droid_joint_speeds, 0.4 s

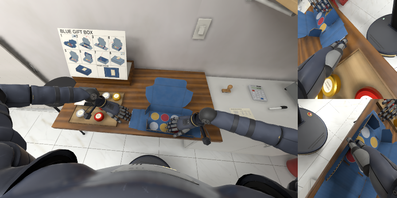R joints 45 55 -86 116 57 -53 -30, 349 -178 882, 10 -29 -95, -2 96 -30, 30, tips 57 103 74, 27 144 97, 4 153 103, -18 145 97, -40 122 85. L joints 71 60 -116 100 101 -35 -65, 389 271 870, 1 19 -98, 2 98 19, 29, tips 55 -104 75, 27 -144 97, 4 -151 104, -18 -145 98, -40 -124 84. Torso joints 847. Base. Head 7 57. Camera 117 10 1545, 54 6 -84, 11 -99 0

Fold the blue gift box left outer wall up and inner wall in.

[0.00, 0.00, 0.00, 0.00, 0.00, 0.00, 0.00, 0.84, 0.000, 0.000, 0.000, 0.000, 0.000, 0.000, 0.000, 0.000, 0.000, 0.000, 0.000, 0.000, 0.000, 0.000, 0.000, -0.32, 0.03, 0.28, -0.23, 0.66, 0.00, -0.78, 0.67, 0.000, 0.000, 0.000, 0.000, 0.000, 0.000, 0.001, -0.009, -0.012, 0.000, 0.000, 0.000, 0.000, 0.000, 0.000, 0.000, 0.000, 0.000, 0.000, 0.00, 0.00]
